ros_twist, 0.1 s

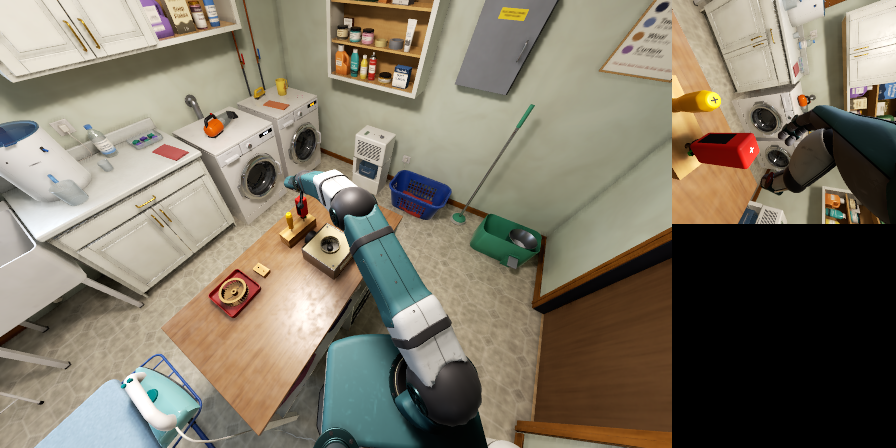R 759 386 272, 52 -20 -83, 42 90 5, 58, tips 15 10 125, 24 83 126, 7 83 125. Base. Camera 15 177 955, 63 4 -78, 6 -100 0

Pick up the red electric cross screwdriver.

twist: {linear: {x: 0.040, y: -0.014, z: 0.011}, angular: {x: -0.39, y: -0.97, z: 0.52}}
gripper: {position: 0.059}
thumb: {thumb_x: 0.000, thumb_y: 0.000, thumb_z: 0.000}
index: {index_x: 0.000, index_y: 0.000, index_z: 0.000}
middle: {middle_x: 0.000, middle_y: 0.000, middle_z: 0.000}
cmd_vel: {linear: {x: 0.000, y: 0.000}, angular: {z: 0.00}}
